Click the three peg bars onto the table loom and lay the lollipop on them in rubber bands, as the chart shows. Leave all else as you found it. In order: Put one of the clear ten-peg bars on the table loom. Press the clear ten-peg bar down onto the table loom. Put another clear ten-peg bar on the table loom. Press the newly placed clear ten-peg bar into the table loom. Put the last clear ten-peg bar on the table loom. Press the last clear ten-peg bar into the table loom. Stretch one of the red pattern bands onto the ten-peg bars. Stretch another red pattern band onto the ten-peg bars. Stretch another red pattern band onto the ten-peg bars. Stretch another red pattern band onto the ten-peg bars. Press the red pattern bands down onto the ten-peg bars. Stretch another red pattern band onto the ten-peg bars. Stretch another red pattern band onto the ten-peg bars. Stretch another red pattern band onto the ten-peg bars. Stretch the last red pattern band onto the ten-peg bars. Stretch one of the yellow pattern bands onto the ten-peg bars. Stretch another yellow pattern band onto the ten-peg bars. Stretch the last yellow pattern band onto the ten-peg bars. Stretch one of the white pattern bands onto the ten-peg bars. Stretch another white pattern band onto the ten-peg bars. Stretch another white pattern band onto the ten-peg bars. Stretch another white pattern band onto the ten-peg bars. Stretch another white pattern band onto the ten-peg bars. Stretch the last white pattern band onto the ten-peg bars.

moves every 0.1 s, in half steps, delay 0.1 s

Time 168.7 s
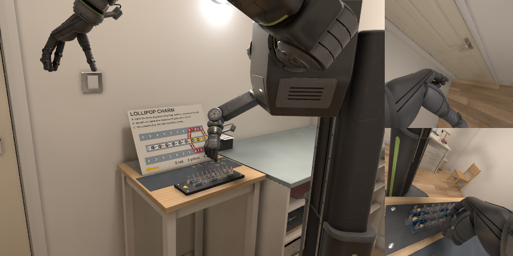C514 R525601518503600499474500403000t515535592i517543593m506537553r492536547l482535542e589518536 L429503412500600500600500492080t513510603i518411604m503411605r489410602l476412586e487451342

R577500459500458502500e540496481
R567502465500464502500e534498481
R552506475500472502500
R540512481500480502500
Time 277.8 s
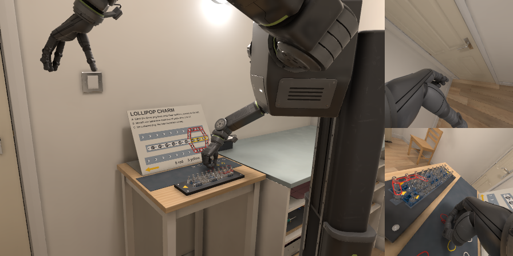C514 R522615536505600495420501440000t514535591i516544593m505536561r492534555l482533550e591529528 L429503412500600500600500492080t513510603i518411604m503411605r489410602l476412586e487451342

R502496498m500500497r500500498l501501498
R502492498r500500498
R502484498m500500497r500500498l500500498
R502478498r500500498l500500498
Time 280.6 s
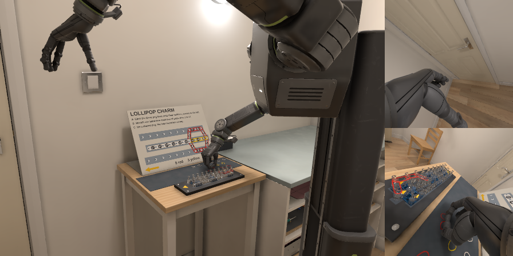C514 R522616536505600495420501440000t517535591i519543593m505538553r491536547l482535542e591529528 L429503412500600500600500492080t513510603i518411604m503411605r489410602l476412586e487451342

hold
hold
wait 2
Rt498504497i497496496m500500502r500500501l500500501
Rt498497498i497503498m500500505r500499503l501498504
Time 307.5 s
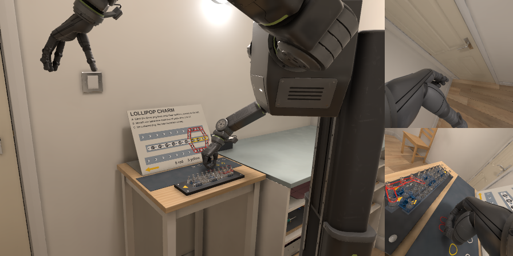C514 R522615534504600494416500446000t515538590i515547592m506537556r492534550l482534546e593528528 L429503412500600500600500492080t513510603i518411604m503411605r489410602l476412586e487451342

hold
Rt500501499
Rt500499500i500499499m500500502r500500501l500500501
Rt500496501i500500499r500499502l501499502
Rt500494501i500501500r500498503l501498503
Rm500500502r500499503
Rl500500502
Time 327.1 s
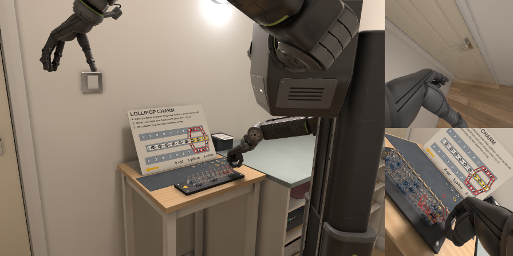C514 R546608520501600500430500571000t514535591i516543592m506537553r492536547l482535542e618536461 L429503412500600500600500492080t513510603i518411604m503411605r489410602l476412586e487451342

R502500500
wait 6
R498498500t501506496i501494496r500500501l500500501
R494498502t501500498i500500498m500499504r500499503l501498502e502500512
R490498502t500494499i499507499m500498506r500498507l501497505e502502518
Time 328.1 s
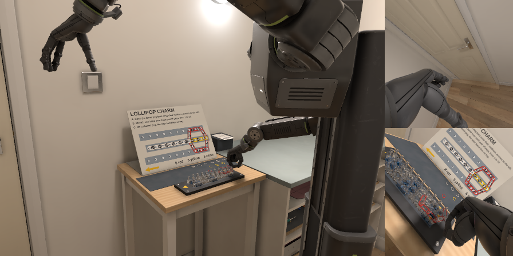C514 R546608520501600501430500571000t514535591i516543592m506537553r492536547l481535543e618537461 L429503412500600500600500492080t513510603i518411604m503411605r489410602l476412586e487451342

R488498502t501492499i499509499m499499508r500499505l501498506e502500522
R490498500t501492500i499509500e502500518
R488494498t500495500i499508501r500500502e502498516
R490494494i500503501l500500501e504498512
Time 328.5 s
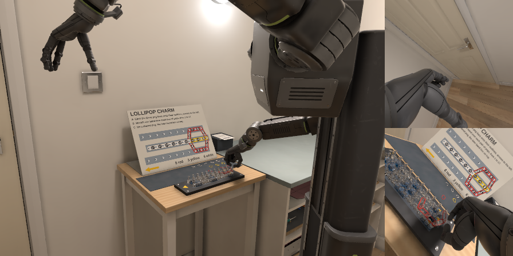C514 R544608520501600500430500571004t515528590i515552591m505536561r492534553l482533549e618537465 L429503412500600500600500492080t513510603i518411604m503411605r489410602l476412586e487451342

R494494490i500500501m500501501r500500502l500500501e504496510
R496494488e506494508
R498494490r500500501e506492508
R498490494e508490512
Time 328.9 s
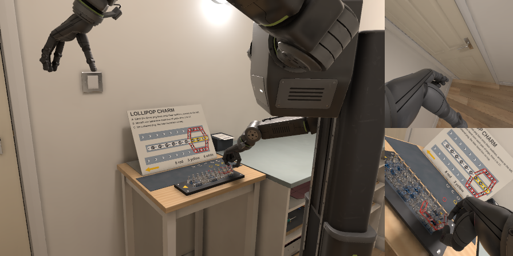C514 R543607519501600501430500571006t514526590i515553592m505537562r492534555l482533550e619536466 L429503412500600500600500492080t513510603i518411604m503411605r489410602l476412586e487451342

R500484496e510488514
R500476498e512486512
R502470498
R502472500
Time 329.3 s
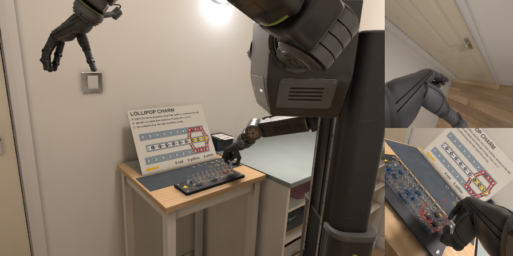C514 R543604518501600501430500571007t514526590i515553592m505537562r492534555l482533550e620534468 L429503412500600500600500492080t513510603i518411604m503411605r489410602l476412586e487451342

R502478500
hold
R502494500
hold
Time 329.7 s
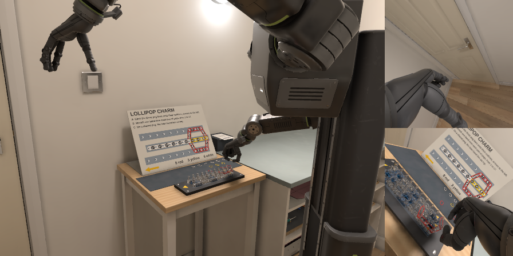C514 R542601518501600501430500571007t514526590i515553592m505537562r492534555l482533550e622533469 L429503412500600500600500492080t513510603i518411604m503411605r489410602l476412586e487451342

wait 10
R500500502500496500500
R498500502500490500500
R494500506498480500500
R490502508498470500500
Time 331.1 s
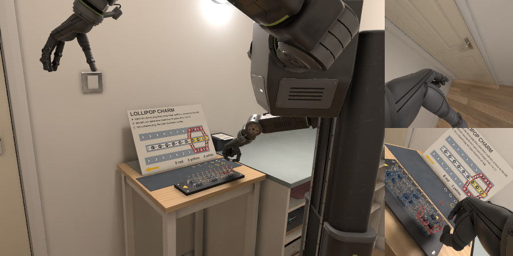C514 R542601519501600501428500570007t514526590i515553592m505537562r492534555l482533550e622532470 L429503412500600500600500492080t513510603i518411604m503411605r489410602l476412586e487451342

R488502510498462500500
R486502512498456500500
R486500512498452500500
R484500512496452500500e492460604
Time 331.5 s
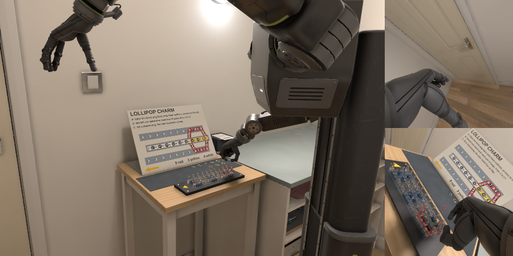C514 R540601520501600500416501554007t514526590i515553592m505537562r492534555l482533550e624527484 L429503412500600500600500492080t513510603i518411604m503411605r489410602l476412586e487451342

R486502512496452500500e487472582
R484500512496452500500e483484564
R484500512498452502500e479486562
R484500514498452502500e475484562
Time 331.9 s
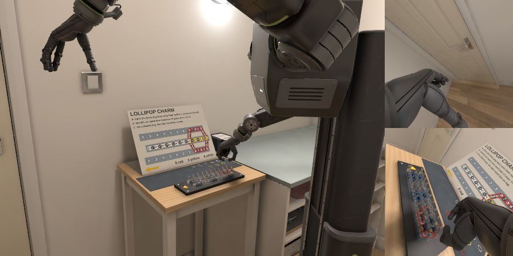C514 R537602522502600498404502529006t514526590i515553592m505537562r492534555l482533550e622522500 L429503412500600500600500492080t513510603i518411604m503411605r489410602l476412586e487452342

R484500514498452502500e471484564
R484500512498452500500e467482567
R484500512498452500500e465484565
R484500512498452500500e463490557
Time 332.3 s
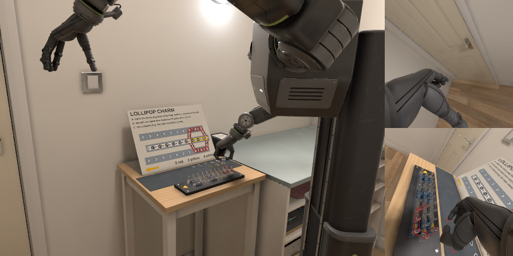C514 R534602525502600497400502501006t514526590i515553592m505537562r492534555l482533550e618519510 L429503412500600500600500492080t513510603i518411604m503411605r489410602l476412586e487451342

R484500512498452500500e465504543
R482500512498452500500e466518527
R482500510498452500500e466530517
R482500510498452500500e464536513
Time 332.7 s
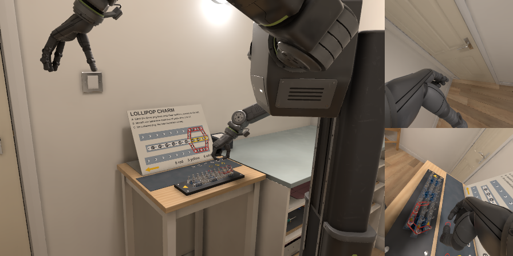C514 R532602527503600497403502474006t514526590i515553592m505537562r492534555l482533550e612519518 L429503412500600500600500492080t513510603i518411604m503411605r489410602l476412586e487451342

R484500510498452500500e462536513
R484500510496452500500e458528523
R484500510496452500500
R482502510498450500500
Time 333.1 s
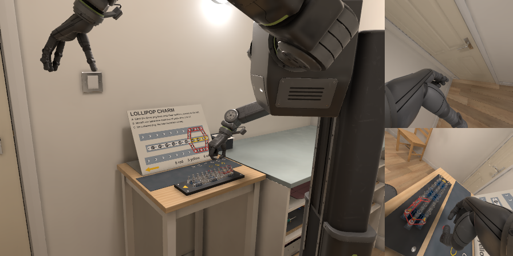C514 R529603529504600497413502451006t514526590i515553592m505537562r492534555l482533550e606525520 L429503412500600500600500492080t513510603i518411604m503411605r489410602l476412586e487451342

R482502512498452500500
R482506512498452500500
R482510514498456500500
R482514512498458500500e439500537
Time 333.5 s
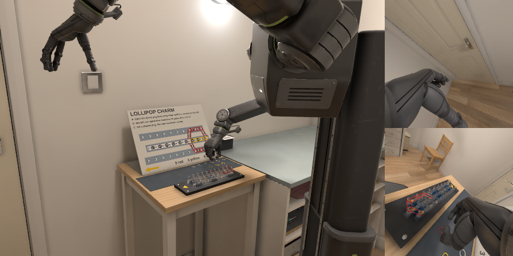C514 R525604531505600496432500426006t514526590i515553592m505537562r492534555l482533550e597526526 L429503412500600500600500492080t513510603i518411604m503411605r489410602l476412586e487451342

R482522514500468500500e440502531
R484530512500476500500
R488530510
R492526506
